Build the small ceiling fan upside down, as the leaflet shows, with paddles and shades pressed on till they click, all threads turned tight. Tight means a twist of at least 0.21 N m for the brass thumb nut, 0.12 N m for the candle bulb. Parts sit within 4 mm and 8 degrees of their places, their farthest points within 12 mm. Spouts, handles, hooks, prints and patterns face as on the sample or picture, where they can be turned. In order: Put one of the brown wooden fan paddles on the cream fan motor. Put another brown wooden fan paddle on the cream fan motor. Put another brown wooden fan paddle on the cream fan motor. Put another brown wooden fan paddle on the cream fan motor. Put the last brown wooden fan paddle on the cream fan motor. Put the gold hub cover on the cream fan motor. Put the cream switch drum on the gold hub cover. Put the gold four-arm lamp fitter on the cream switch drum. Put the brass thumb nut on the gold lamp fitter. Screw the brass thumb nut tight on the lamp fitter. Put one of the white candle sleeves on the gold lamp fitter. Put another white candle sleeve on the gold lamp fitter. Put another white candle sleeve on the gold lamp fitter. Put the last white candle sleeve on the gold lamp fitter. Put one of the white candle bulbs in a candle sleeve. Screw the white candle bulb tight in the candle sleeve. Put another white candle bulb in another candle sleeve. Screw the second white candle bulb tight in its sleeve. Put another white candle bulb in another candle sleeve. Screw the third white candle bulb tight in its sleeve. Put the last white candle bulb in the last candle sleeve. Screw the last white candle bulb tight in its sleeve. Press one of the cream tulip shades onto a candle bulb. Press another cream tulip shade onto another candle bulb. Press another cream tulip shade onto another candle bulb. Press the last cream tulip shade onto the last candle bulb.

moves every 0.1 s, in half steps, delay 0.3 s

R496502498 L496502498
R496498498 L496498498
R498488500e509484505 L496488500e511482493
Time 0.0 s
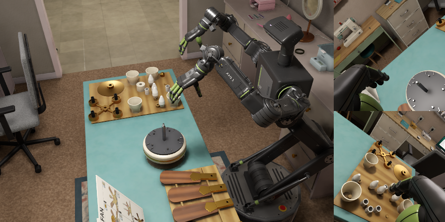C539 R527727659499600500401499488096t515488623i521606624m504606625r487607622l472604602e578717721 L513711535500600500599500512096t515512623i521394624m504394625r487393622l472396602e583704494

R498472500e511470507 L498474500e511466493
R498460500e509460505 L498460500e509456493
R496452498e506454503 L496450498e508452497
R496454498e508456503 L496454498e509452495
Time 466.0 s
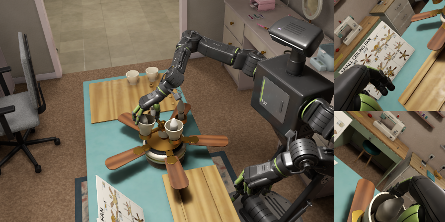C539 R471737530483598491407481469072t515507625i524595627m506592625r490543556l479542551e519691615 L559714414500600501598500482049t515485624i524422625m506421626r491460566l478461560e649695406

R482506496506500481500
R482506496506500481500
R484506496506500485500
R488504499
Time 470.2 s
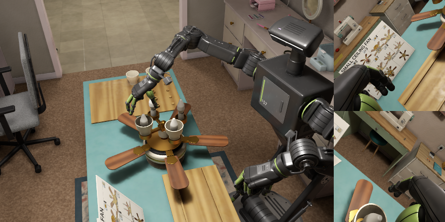C539 R468718529499600497405498468095t515492624i524601626m506602625r490541562l478540556e519681608 L560714414500600501598500482049t515485624i524422625m506421626r491460566l478461560e649695406

Rr500500502
R496504500 B500499500
Rr500499501l500499501 B497494500
B492484500
B486471501
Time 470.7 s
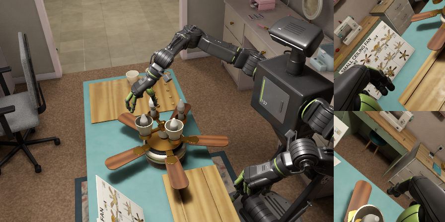C539 R468717529499600497405498468092t515492624i524597627m506602625r490541565l479540559e519681608 L559714414500600501598500482049t515485624i524422625m506421626r491460566l478461560e649695406

B481461501
B477452501
B474447500
B473444501
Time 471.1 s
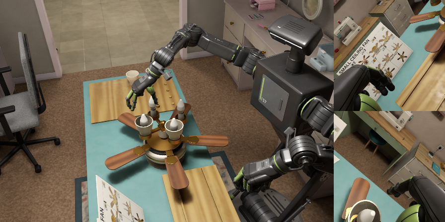C539 R468717537499600497405498468092t515492624i524597627m506602625r490540566l478539560e519681620 L560714423500600501598500483049t515485624i524422625m506421626r491460566l478461560e649695418

B473443501
B474445501
B476450501
B480458501
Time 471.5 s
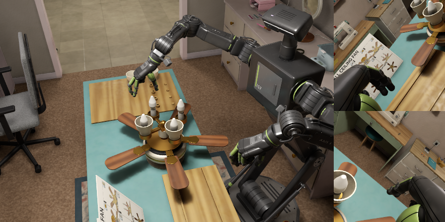C539 R468717561499600496405498468092t515492624i524597627m506602625r490540566l478539560e519681639 L560713447500600501598500483049t515485624i524422625m506421626r491460566l478461560e650695438

B484467501
B489477500
B495489500
hold
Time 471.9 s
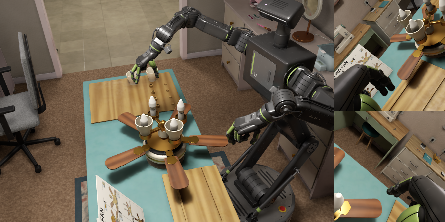C539 R468717588499600496405498468092t515492624i524597627m506602625r490540566l478539560e519681666 L561713474500600500599500483049t515485624i524422625m506421626r491460566l478461560e650695466

hold
hold
hold
hold
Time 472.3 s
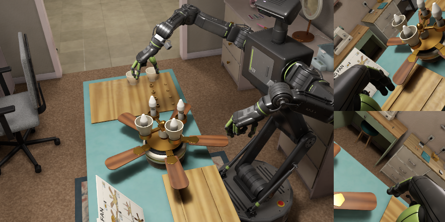C539 R468718591500600496405498468092t515492624i524597627m506602625r490540566l478539560e518681669 L561714477500600501599500483049t515485624i524422625m506421626r491460566l478461560e650695469

hold
hold
hold
hold
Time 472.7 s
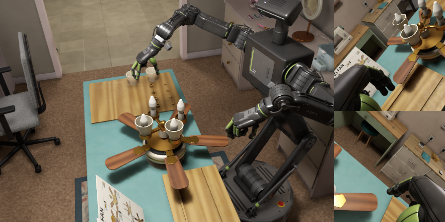C539 R469717591499600497405498468092t515492624i524597627m506602625r490540566l478539560e519681669 L561713477500600501599500483049t515485624i524422625m506421626r491460566l478461560e651695469

R489512523500502500500
R482522550500506500500
R473530575500508500500
R468536591500510500500
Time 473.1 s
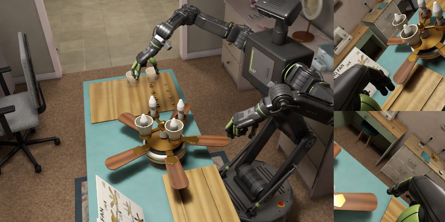C539 R468717591499600497405498468092t515492624i524597627m506602625r490540566l478539560e519681669 L561714477500600501599500483049t515485624i524422625m506421626r491460566l478461560e651695469

R465540599500512498500e532524576
R465540599502512498500e534522570
R467538597502512500500e535524566
R467540599502510500500e537528565
